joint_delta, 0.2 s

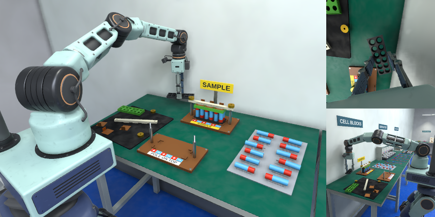R joints -26 72 -47 48 47 74 58, 702 111 862, 1 0 -100, 91 41 1, 48. Torso joints 353. Base. Camera -180 -523 1300, 68 59 -44, 63 -78 -6

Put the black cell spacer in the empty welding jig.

R479428489567476522487488 B500500500
